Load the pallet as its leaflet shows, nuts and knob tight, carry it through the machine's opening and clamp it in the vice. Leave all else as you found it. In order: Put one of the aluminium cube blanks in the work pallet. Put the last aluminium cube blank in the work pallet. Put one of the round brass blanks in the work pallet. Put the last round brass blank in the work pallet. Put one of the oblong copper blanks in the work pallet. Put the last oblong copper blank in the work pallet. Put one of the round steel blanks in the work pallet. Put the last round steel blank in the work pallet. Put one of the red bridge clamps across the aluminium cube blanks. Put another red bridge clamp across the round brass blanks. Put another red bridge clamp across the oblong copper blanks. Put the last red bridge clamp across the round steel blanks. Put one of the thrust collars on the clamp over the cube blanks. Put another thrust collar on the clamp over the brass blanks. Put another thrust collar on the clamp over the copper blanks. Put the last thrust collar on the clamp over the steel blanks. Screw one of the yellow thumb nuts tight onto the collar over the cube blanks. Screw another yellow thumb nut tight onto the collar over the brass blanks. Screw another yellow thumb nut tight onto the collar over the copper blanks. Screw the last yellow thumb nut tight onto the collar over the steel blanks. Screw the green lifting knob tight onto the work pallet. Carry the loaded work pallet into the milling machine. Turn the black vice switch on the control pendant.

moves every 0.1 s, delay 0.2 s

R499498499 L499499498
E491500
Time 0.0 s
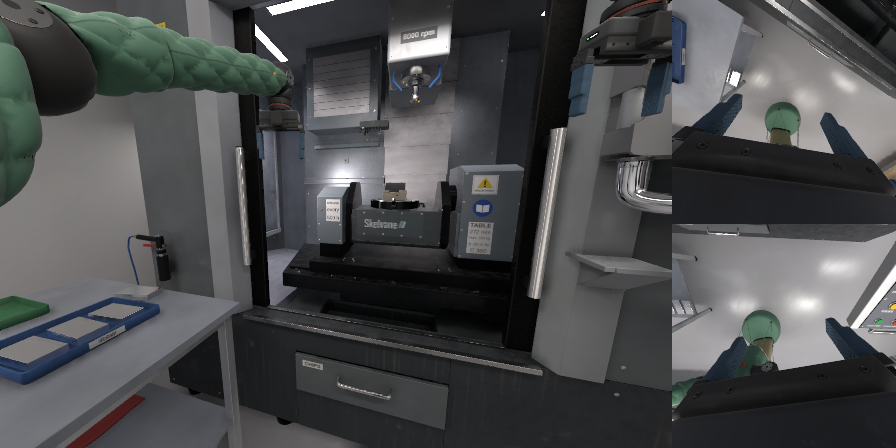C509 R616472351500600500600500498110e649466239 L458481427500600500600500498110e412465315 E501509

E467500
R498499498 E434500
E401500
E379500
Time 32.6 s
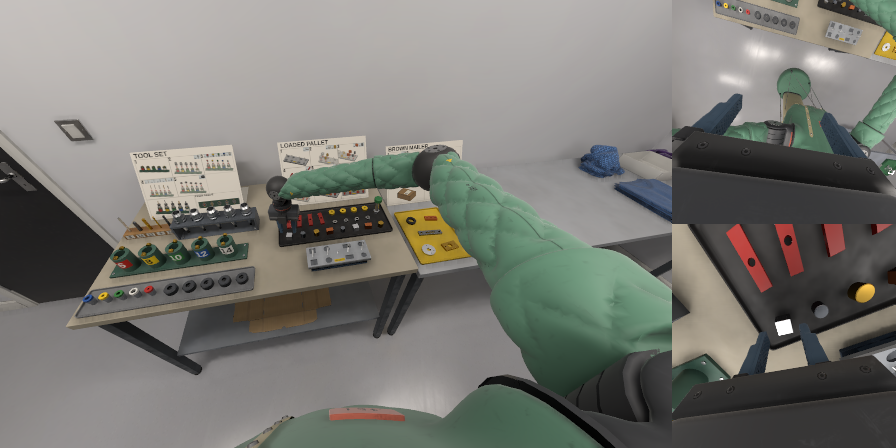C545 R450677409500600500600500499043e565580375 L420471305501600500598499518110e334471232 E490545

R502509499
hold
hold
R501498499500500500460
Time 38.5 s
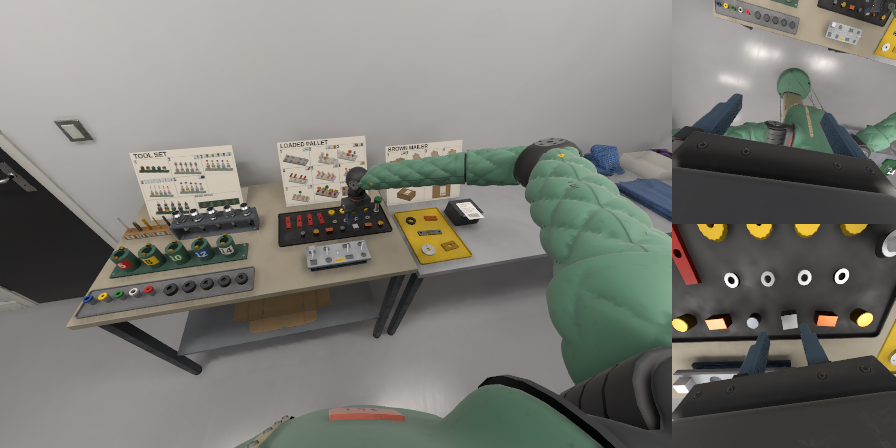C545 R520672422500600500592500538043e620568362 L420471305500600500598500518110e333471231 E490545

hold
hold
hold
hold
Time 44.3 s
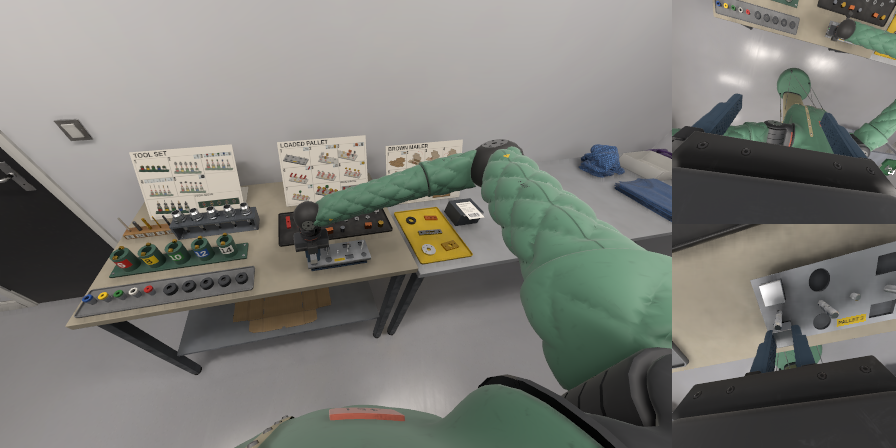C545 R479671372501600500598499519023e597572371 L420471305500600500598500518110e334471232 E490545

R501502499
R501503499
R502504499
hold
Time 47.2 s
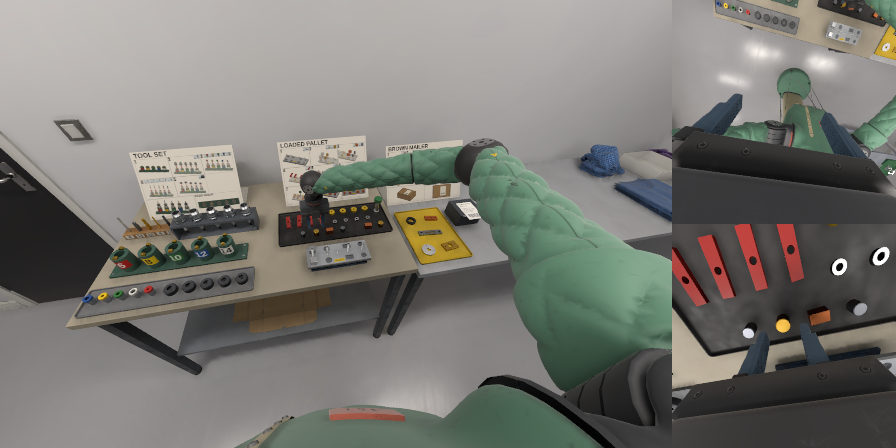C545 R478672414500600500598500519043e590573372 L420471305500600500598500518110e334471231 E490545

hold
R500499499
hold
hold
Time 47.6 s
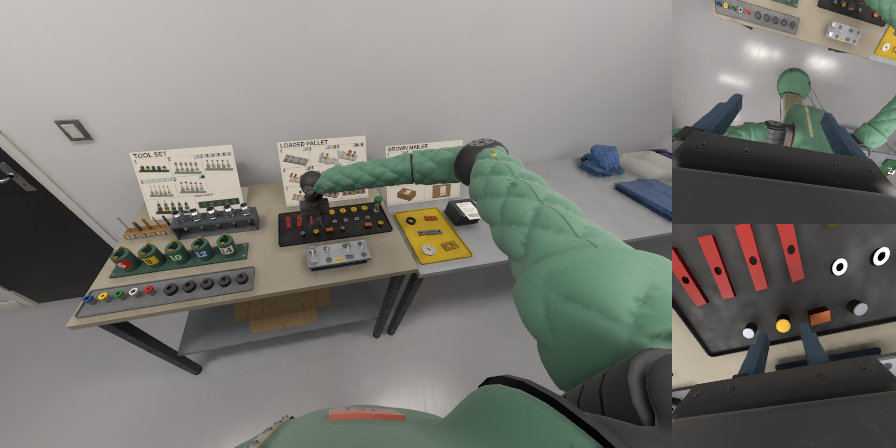C545 R478672414500600500598500519043e590573372 L420471305500600500598500518110e334471231 E490545

hold
R501510499
R501521499
R501524498
R502518499
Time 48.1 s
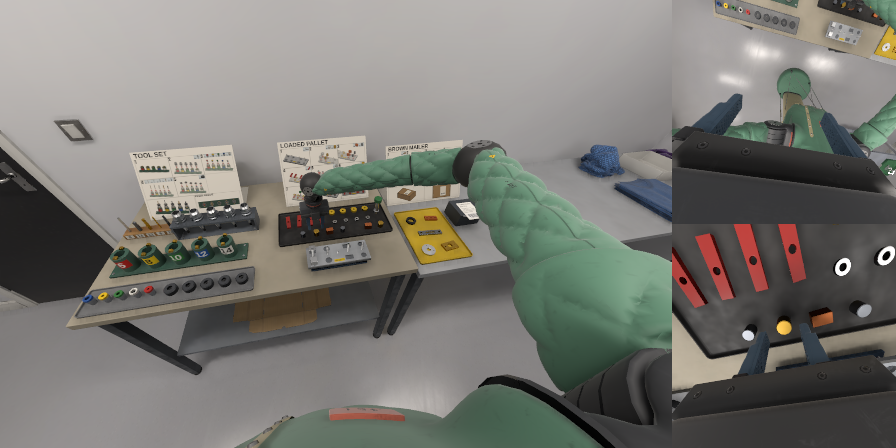C545 R478677414500600500598500519043e589576372 L420471305500600500598500518110e333471231 E490545

R502509499
hold
hold
R501499499500500500460
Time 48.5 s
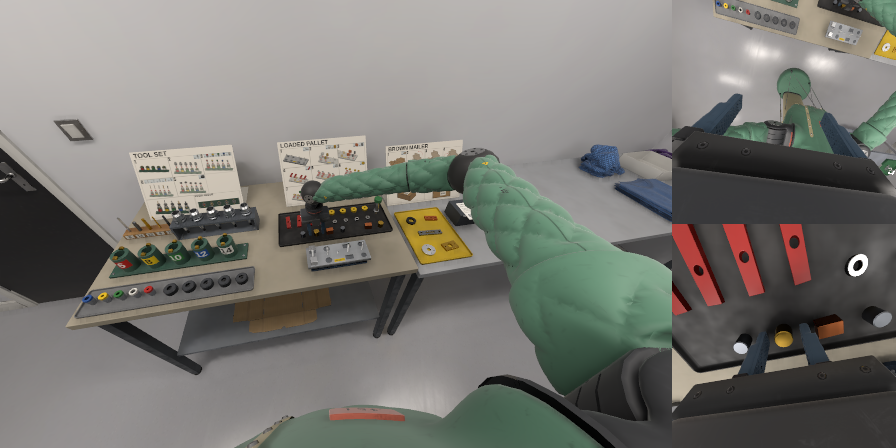C545 R478682414500600500598500519043e588579372 L420471305500600500598500518110e334471231 E490545

R501499499500500500460
R501499499500500500460
hold
hold
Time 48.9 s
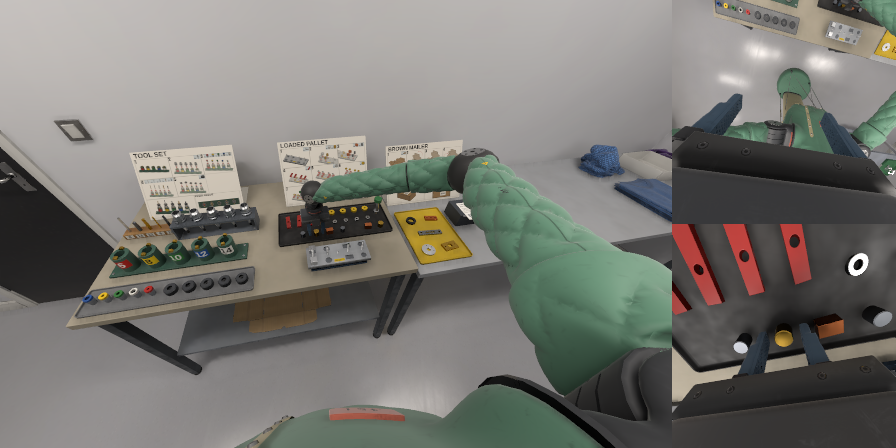C545 R478682414500600500598500519043e588579372 L420471305500600500598500518110e334471231 E490545

R501499499
hold
R501499499500500501471
hold
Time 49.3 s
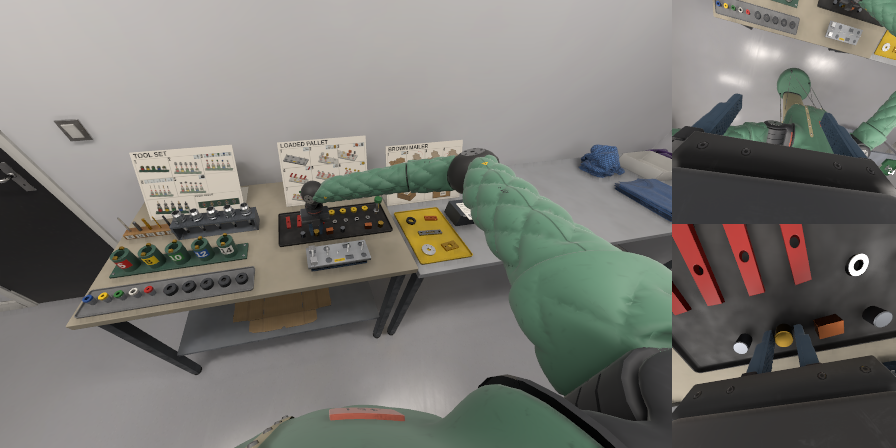C545 R478683414500600500598500519023e588579372 L420471305500600500598500518110e334471231 E490545

hold
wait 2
R501482499
R502468496e501482503
R509471482e511484500
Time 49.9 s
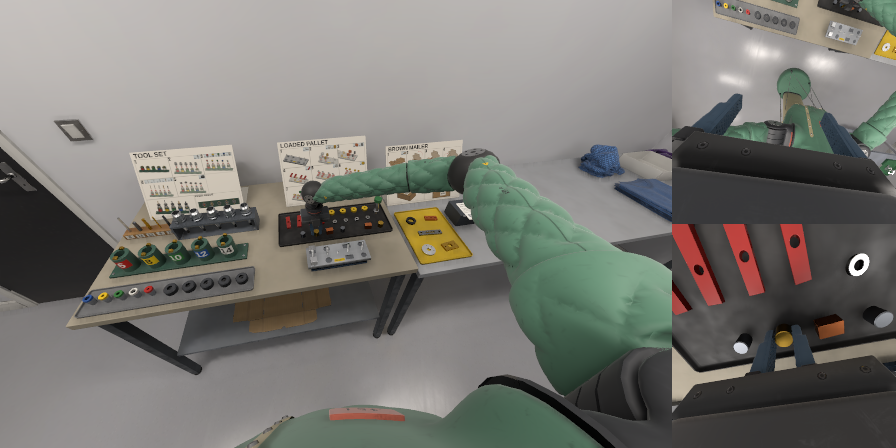C545 R478683414500600500598500519023e588579372 L420471305500600500598500518110e334471231 E490545

R516483466
R519490459
R519490458
R520491458
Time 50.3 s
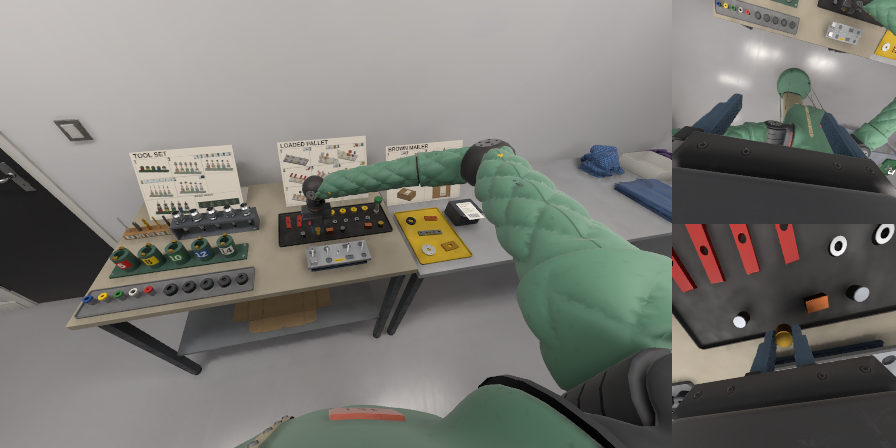C545 R483672404500600500598500519023e598572370 L420471305500600500598499518110e334471231 E490545

R518493462
R511500475
R504508490
hold
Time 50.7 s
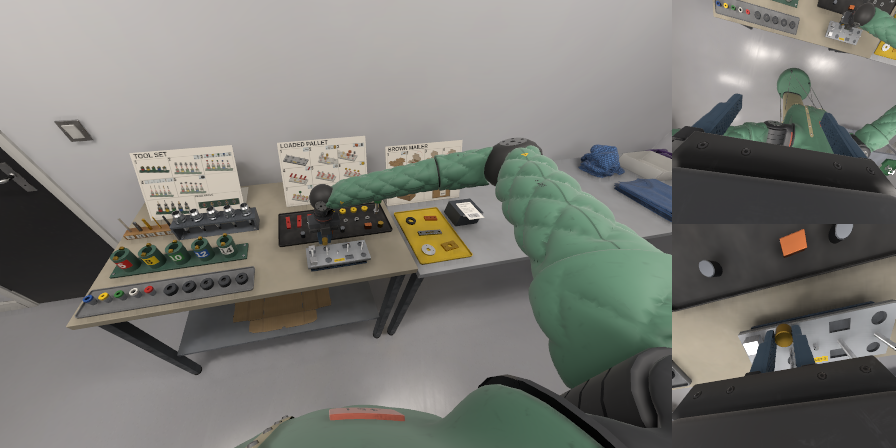C545 R489670389499600500598500519023e606570368 L420471305500600500598500518110e333471232 E490545

R500502500
hold
R502498499
hold
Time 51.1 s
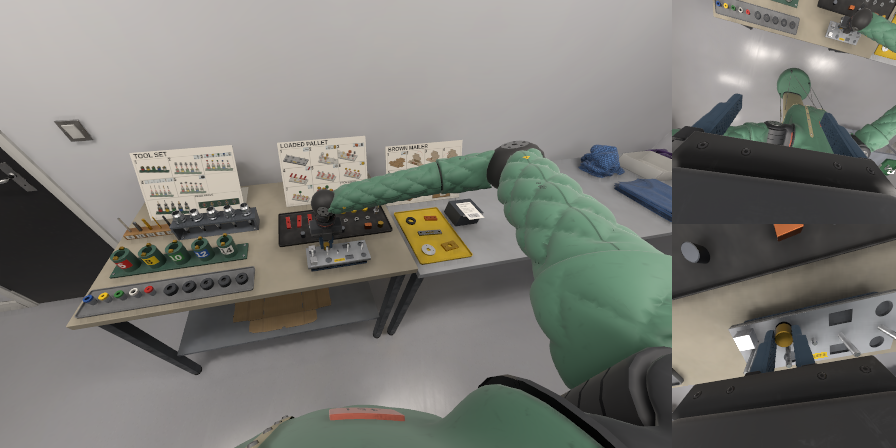C545 R490672387500600500598500519023e607572367 L420472305501600500598499518110e333472231 E490545

hold
R501498499
hold
hold
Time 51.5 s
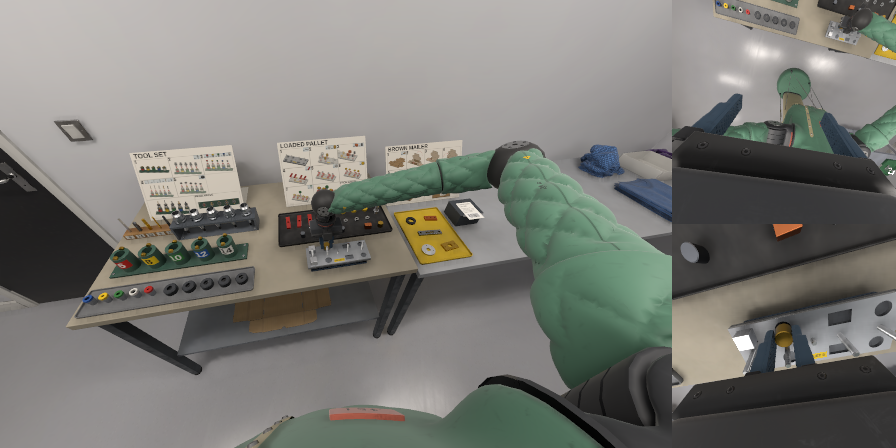C545 R490672387500600500598500519023e607572367 L420471305500600500598500518110e333471232 E490545

R501499499
R501500499
R501502499
R501502499
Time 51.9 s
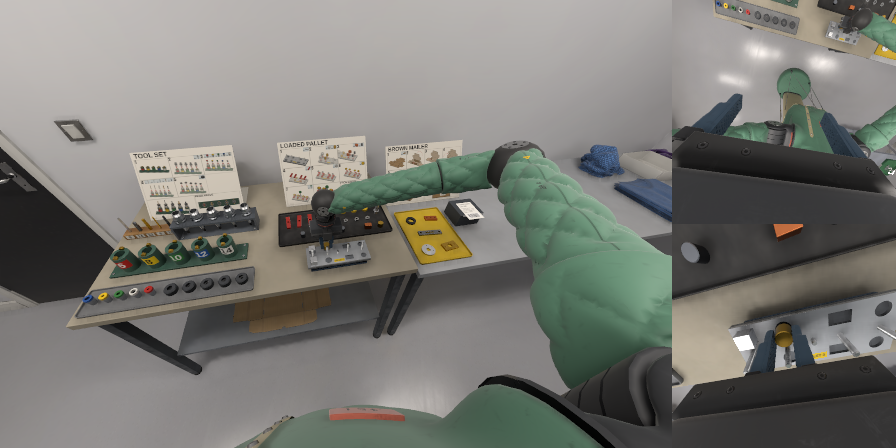C545 R490672387500600500598500519023e607572367 L420472305500600500598500518110e333471231 E490545

R501503499
R501504499
hold
R501500499
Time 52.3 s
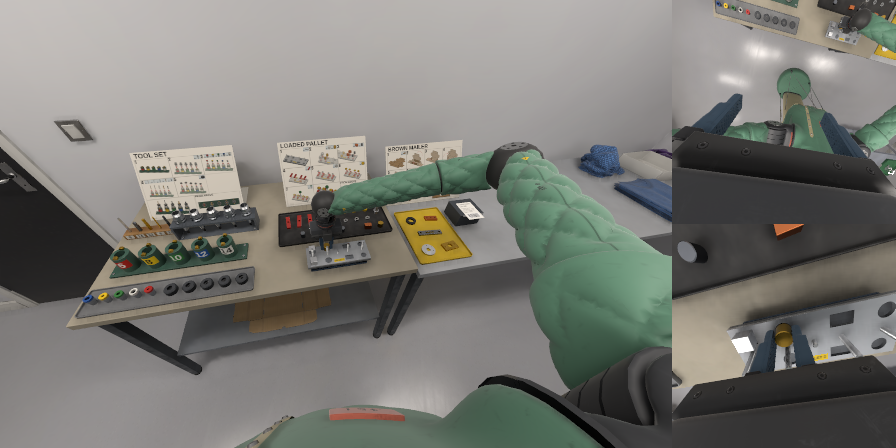C545 R490674387500600500598500519023e607573367 L420471305500600500598500518110e333471232 E490545

hold
hold
R501499499500500500511
hold
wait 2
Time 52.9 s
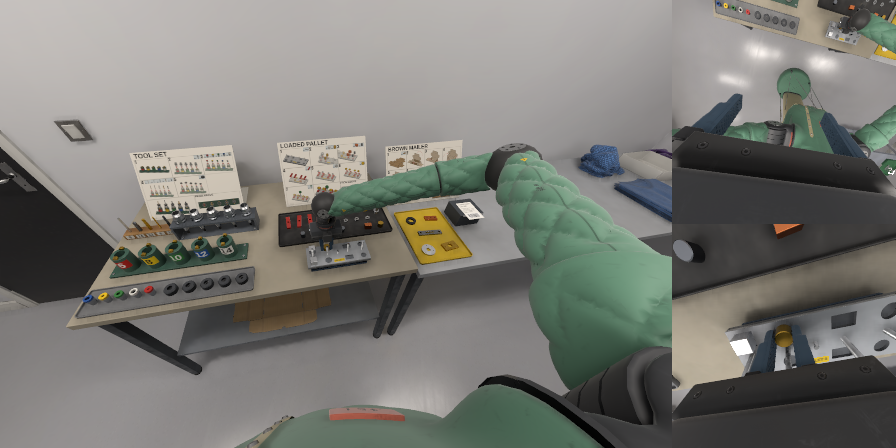C545 R490675387500600500598500519026e606573367 L420471305500600500598500518110e333471232 E490545

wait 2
R501490499e497495502
R501475499e500487502
R511473507e508485499
R530487518
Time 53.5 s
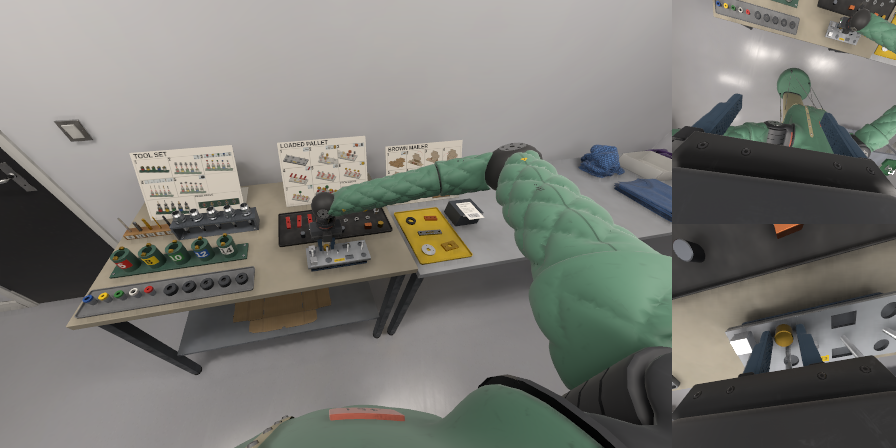C545 R490674387500600500598500519034e606572367 L420471305500600500598500518110e333471231 E490545

R544500527500500500503
R548504530
R547503530500500500505
R546503530
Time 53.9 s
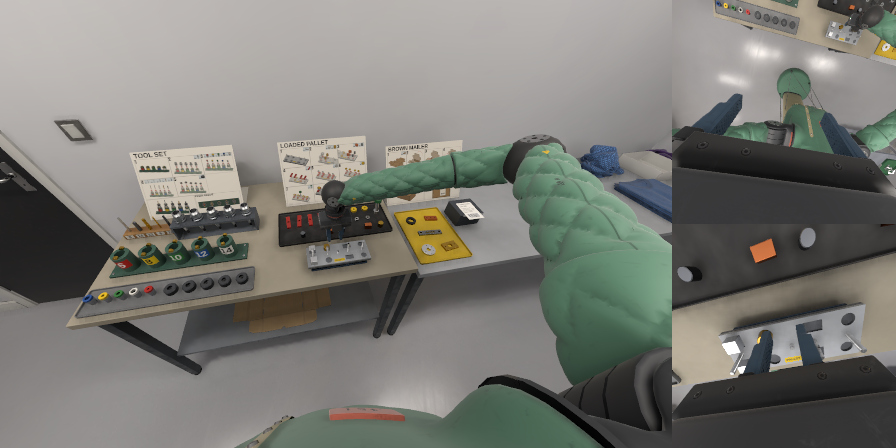C545 R503668396500600500598500519034e619567363 L420471305500600500598500518110e334471232 E490545

R545503530e518499490
R545503530e516498491
R545502529501500500503
R546502529
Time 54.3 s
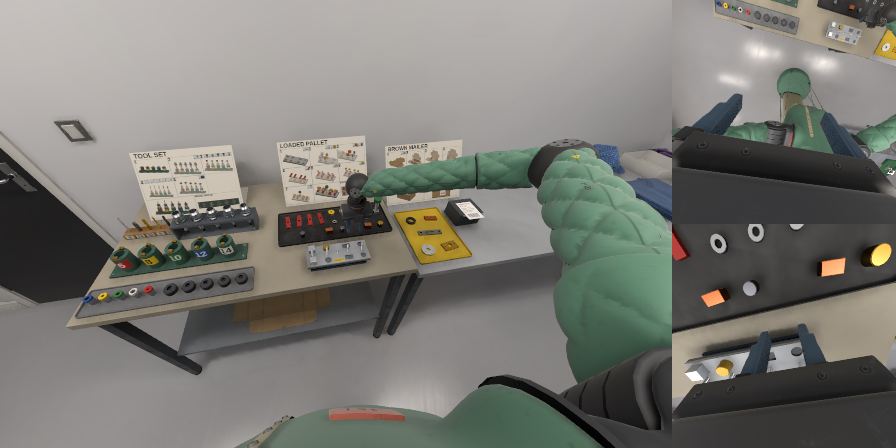C545 R520670408500600499598500519039e627567358 L419471305500600500598500518110e333472231 E490545

R546502530
R546503530
R536502523
R516500510
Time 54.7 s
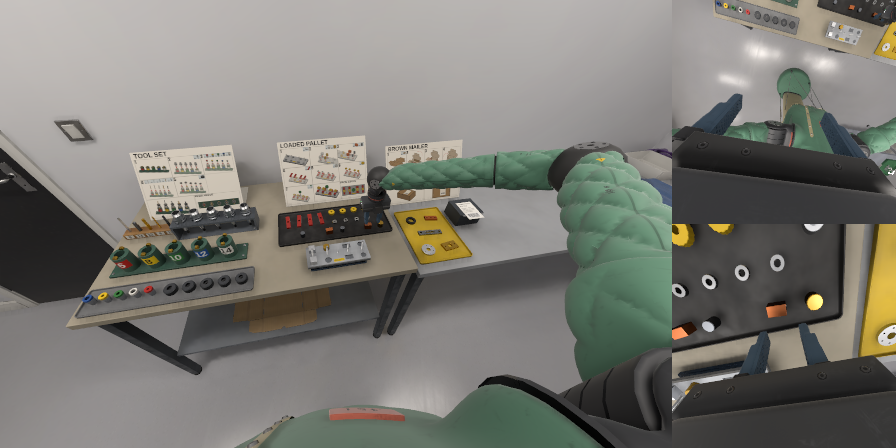C545 R540671421500600500598500519042e635566353 L420471305500600500598500518110e333471232 E490545

hold
hold
hold
R500498499
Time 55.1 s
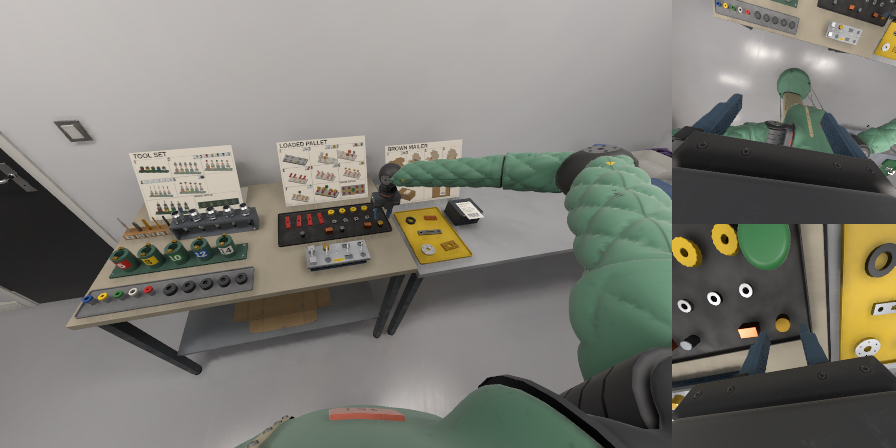C545 R549672428500600500598500519042e637567351 L420471305500600500598500518110e332471231 E490545

hold
R500499499
R499499499
hold
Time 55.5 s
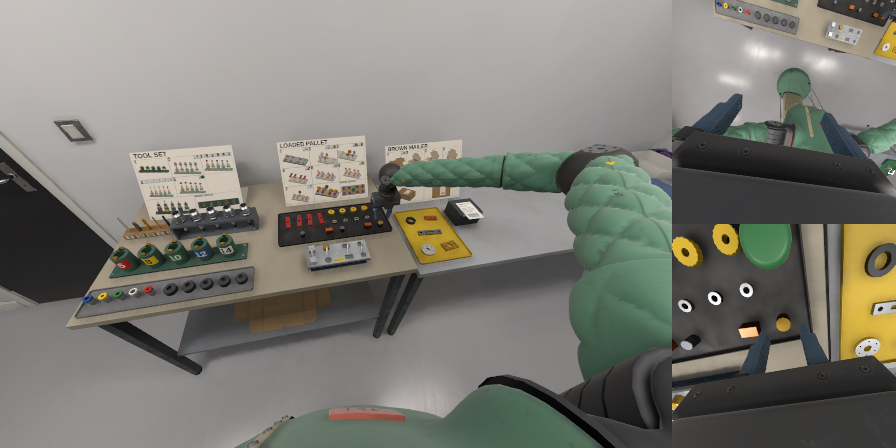C545 R549672428500600500598500519042e638567351 L420471305500600500598500518110e333471231 E490545

hold
hold
R500510499
R500521499e488510507
R501524498
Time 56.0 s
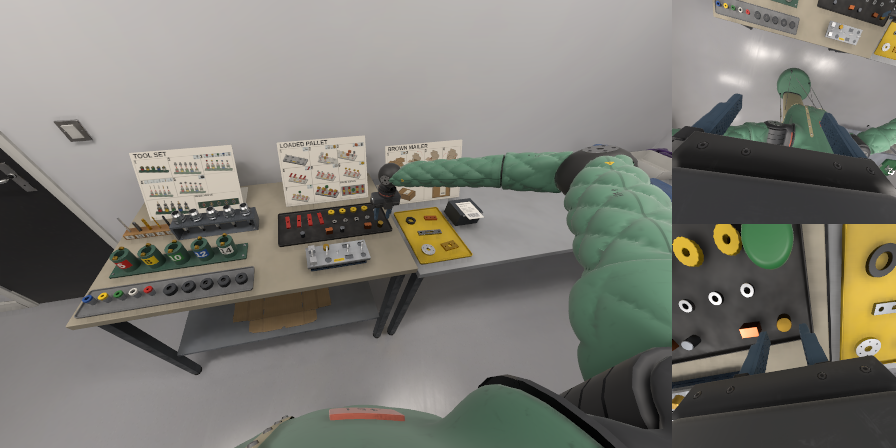C545 R549674428500600500598500519042e637568352 L420471305500600500598500518110e333471232 E490545

R500518499
R500509499
R500501499500500500500
hold
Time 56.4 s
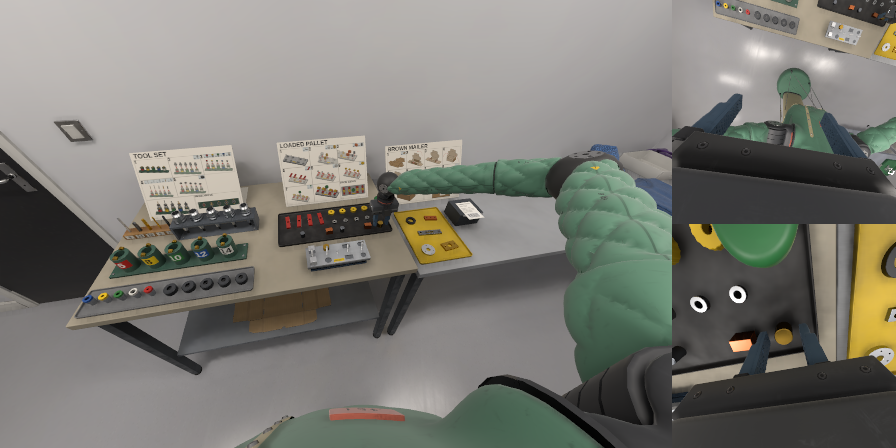C545 R548682427500600500598500519042e635571352 L420471305500600500598500518110e333471231 E490545

R500498499500500500460
R500499499500500500460
R500499499500500500460
R500499499500500500476
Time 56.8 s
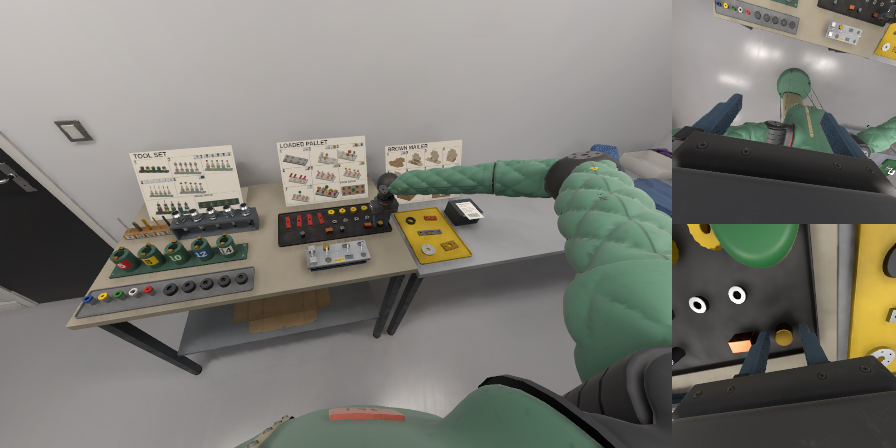C545 R549682428500600500598500519024e635571353 L420471305500600500598500518110e333472231 E490545

hold
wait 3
R500483499
R499467498
R492462492
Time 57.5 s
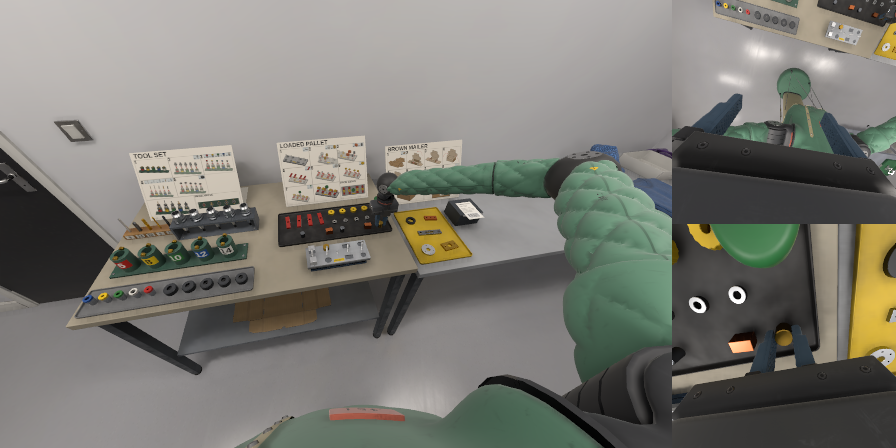C545 R549682428500600500598500519023e635571353 L420471305500600500598500518110e333472232 E490545

R483468482
R474478473
R466485468e488495509
R463490466
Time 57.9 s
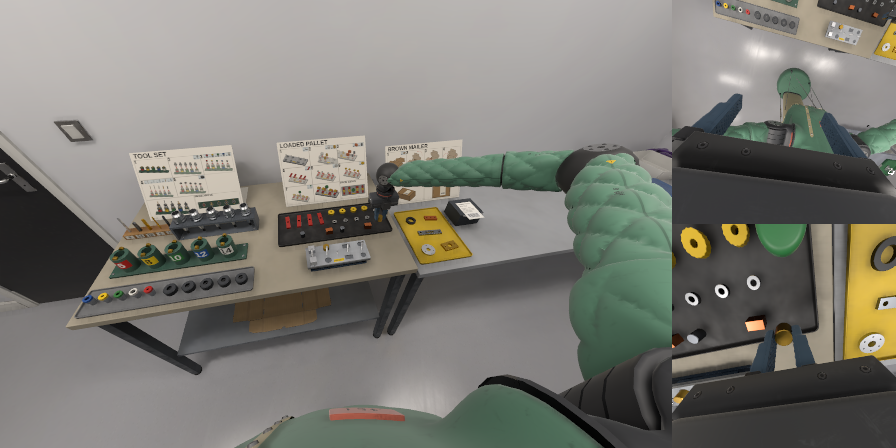C545 R543668423500600500598500519023e637565352 L420471305500600500598500518110e332471231 E490545

R463489465
R463489464
R465489465
R464489464e479500513
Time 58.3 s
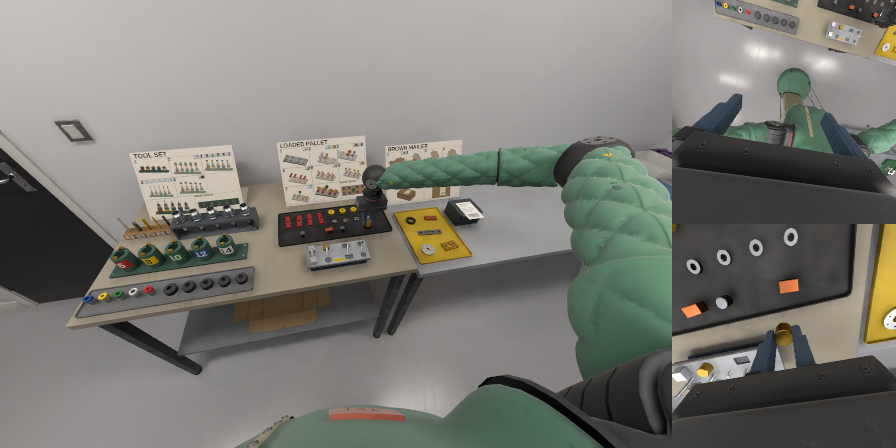C545 R530664410500600500598500519023e634563354 L420471305500600500598500518110e333471232 E490545

R464489464e477498514
R465489466
R463489464
R464490466
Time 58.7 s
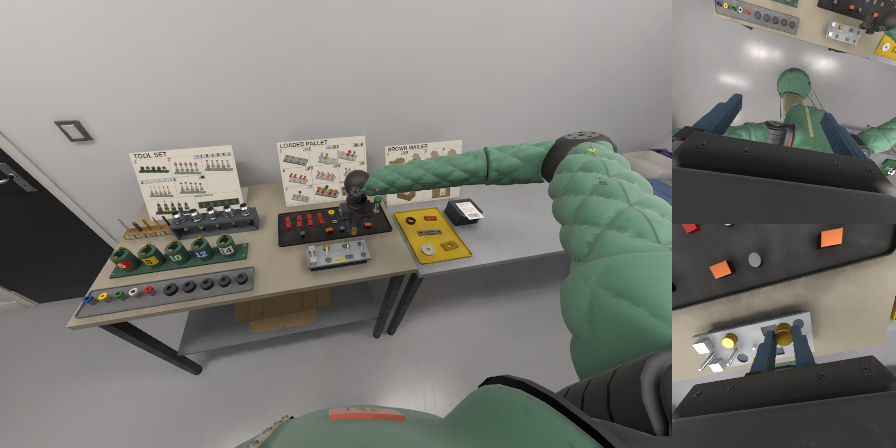C545 R512659393500600500598500519023e626562360 L420471305500600500598500518110e333472232 E490545

R464491465
R470497470
R478505476e476508510
R488519485e481512507
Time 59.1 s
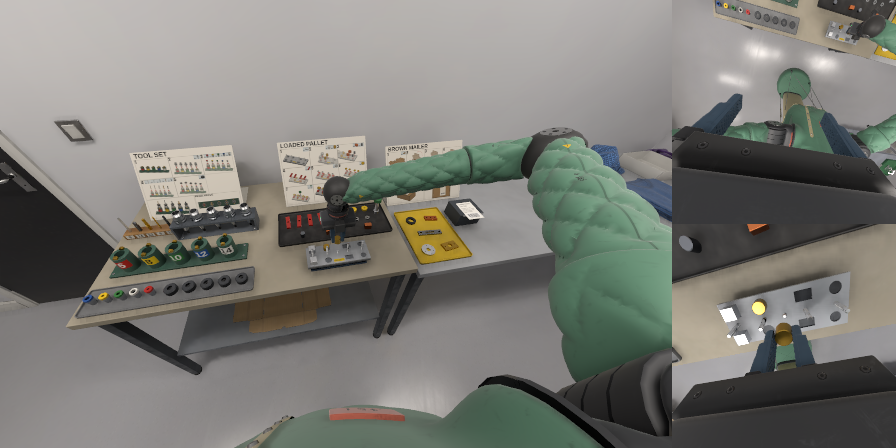C545 R497656379500600500598500519023e616563365 L419471305500600500598500518110e333472232 E490545

R496529494
R501531499
R502527500
R501514500
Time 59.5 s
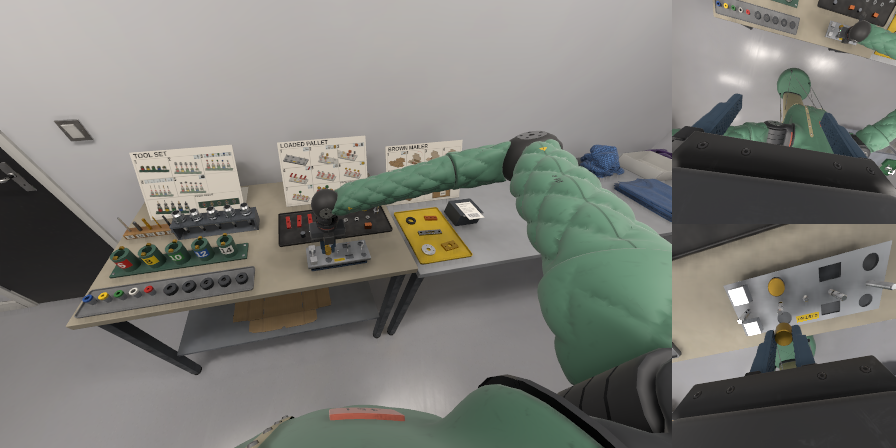C545 R492665374500600500598500519023e611569366 L420471305500600500598500518110e334471232 E490545

hold
hold
R501498498
hold
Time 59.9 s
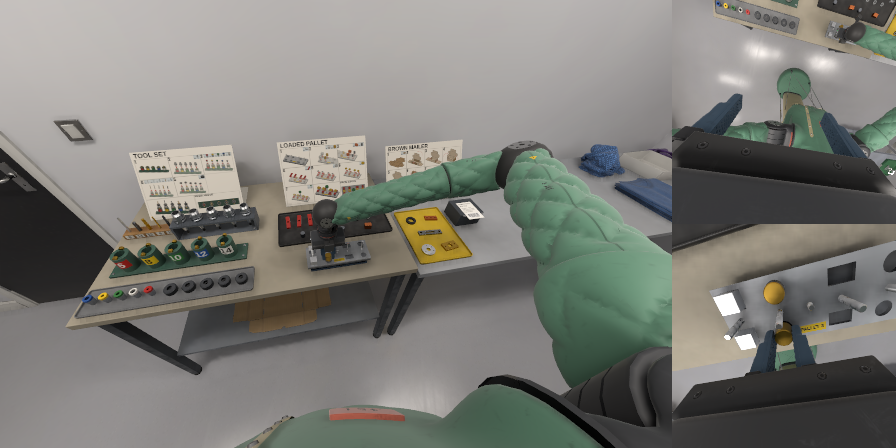C545 R492671374500600500598500519023e610571366 L420471305500600500598500518110e333471231 E490545

hold
R502499500
R503499500
hold
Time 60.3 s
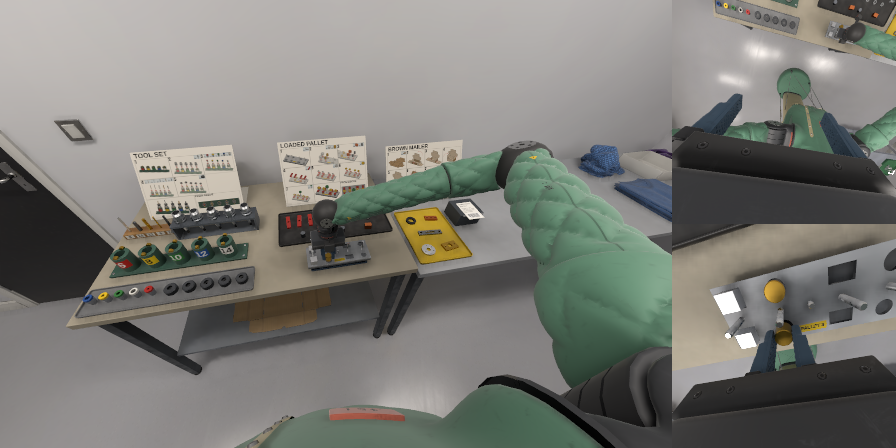C545 R492671374500600500598500519023e610571366 L420471305500600500598500518110e333471232 E490545

R501499499
hold
hold
R501499499
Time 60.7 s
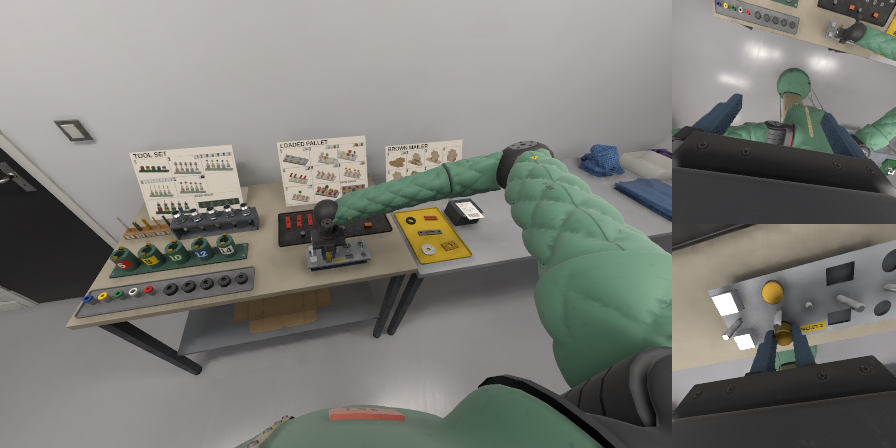C545 R493672374500600500598500519023e610571366 L420471305500600500598500518110e333471232 E490545

R501501499
R501502499
R501502499
R501503499
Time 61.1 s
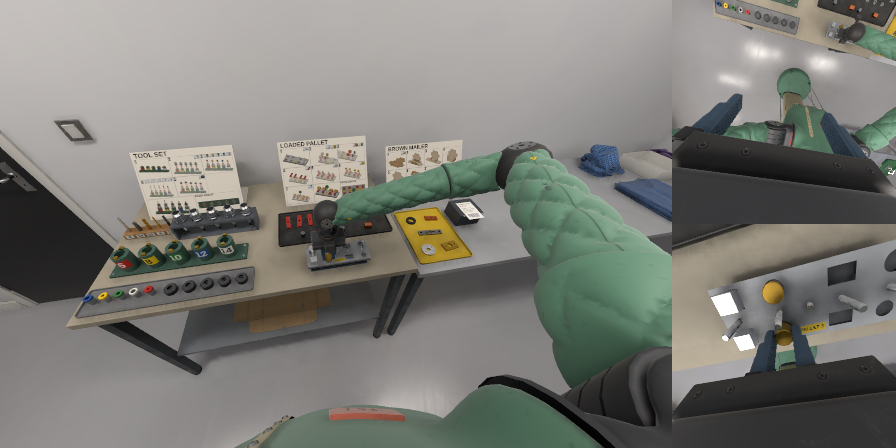C545 R493672374500600500598500519023e610572366 L420471305500600500598500518110e333471232 E490545

R501504499
hold
R502500499
hold
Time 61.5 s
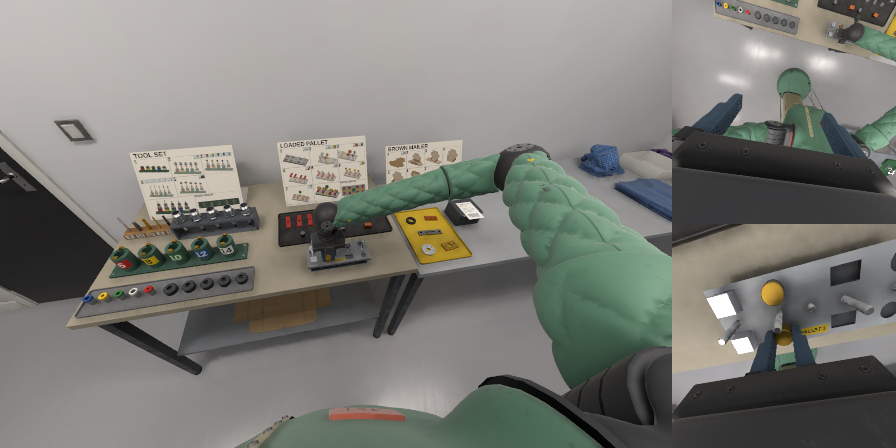C545 R492674374500600500598500519023e610573366 L420471305500600500598500518110e333471232 E490545

hold
R501500500500500500511
hold
hold
hold
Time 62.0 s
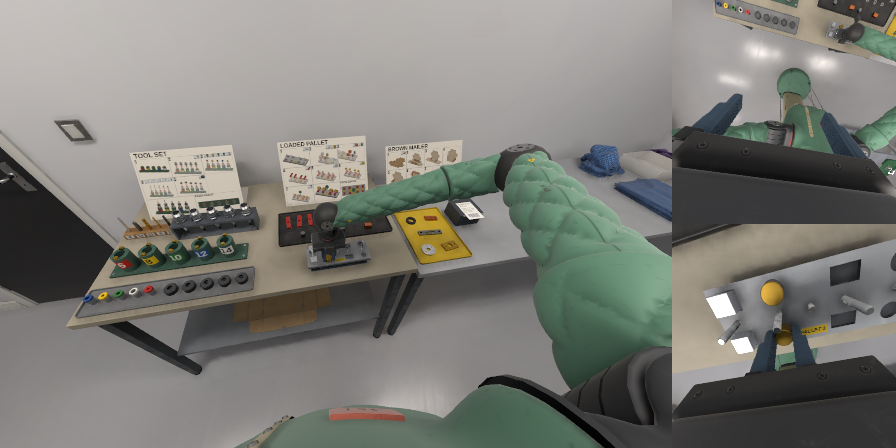C545 R493674374500600500598500519029e610573366 L420471305500600500598500518110e333471232 E490545

R501496499
R501483498
R501468499
R501459502e501478502
